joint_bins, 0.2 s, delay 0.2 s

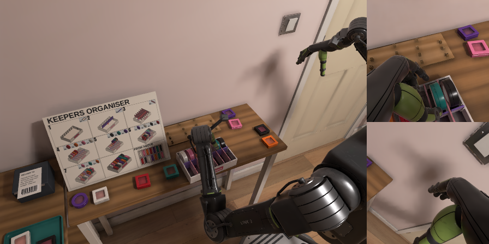R joints 72 65 -33 114 -107 102 -144, 450 -333 1077, 0 0 -100, 100 0 0, 96, tips 15 -12 123, 21 106 124, 4 106 125, -13 107 122, -28 104 102. L joints 27 23 -12 107 47 -88 30, 495 138 845, -16 -47 -87, -98 14 11, 35, tips 15 -12 125, 15 -82 125, 7 -43 74, -10 -41 66, -21 -39 60. Torso joints 354. Base. Camera -24 613 1621, 61 -39 -69, -54 -84 -1

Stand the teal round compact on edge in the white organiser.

128 128 128 128 128 128 128 255 128 128 128 128 128 128 128 128 128 128 128 128 128 128 128 120 132 132 140 130 125 131 95 128 128 128 128 128 128 128 128 128 128 128 128 128 128 128 128 128 128 128
